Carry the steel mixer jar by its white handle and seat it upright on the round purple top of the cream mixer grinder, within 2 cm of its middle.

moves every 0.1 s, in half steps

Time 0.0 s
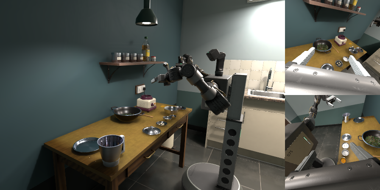C513 R596540680478549416403502526110e659544762 L531547548469534589595503532110e603564474

hold
R500496500 L500496500
R500484500e500484500 L500484500e500484500
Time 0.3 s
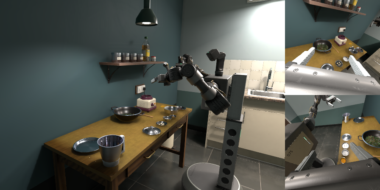C513 R596540680478549416403502526110e659544762 L531547548469534589595503532110e603564474

R500468500e500468500 L500468500e500468500
R502452499e500454500 L500452500e498454501
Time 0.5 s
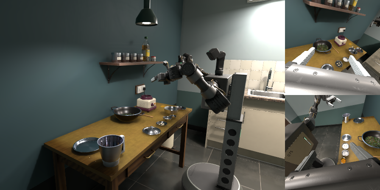C513 R596537680478549416403502526110e659541762 L531544548469534589595503532110e603561475

R503446500e499448498 L503446500e496450501
R501444502e499446498 L501444502e496448501
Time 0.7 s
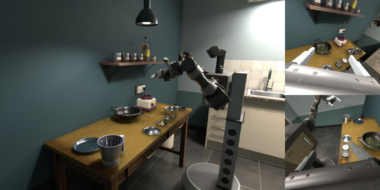C513 R596532680478549416403502526110e659536762 L531539548469534589595503532110e602556475

R498446501e500448500 L500446500e498450501
R500454500e500452500 L500452500e500452500
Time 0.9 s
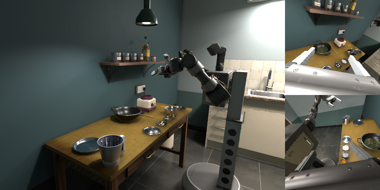C513 R596526680478549416403502526110e659531761 L531533548469534589595503532110e602551475

R500452500e500452500 L500452500e500452500
R500452500e500454500 L500452500e502452499
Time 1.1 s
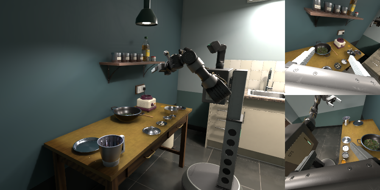C513 R596522680479549416403502526110e659526762 L531528548469534589595503532110e602546475

R500456500e500458500 L500458500e502456499
R500462500e501460502 L500462500e502460499
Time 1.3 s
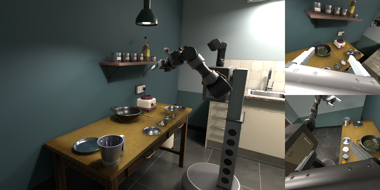C513 R596518680478549416403502526110e659522761 L531525548469534589595503532110e602542475

R500468500e503464503 L500468500e506462498
R500480500e503476503 L500478500e506472498
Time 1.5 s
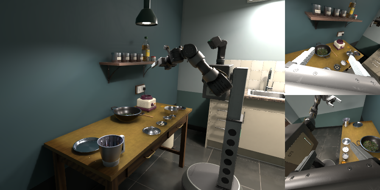C513 R596514680478549416403502526110e659518762 L531520548469534589595503532110e602538475

hold
R501500502
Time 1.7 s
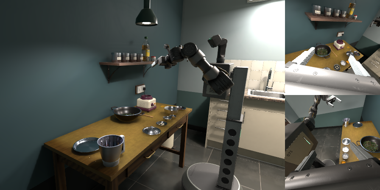C513 R596513680478549416403502526110e659517762 L531520548469534589595503532110e603536474

hold
hold
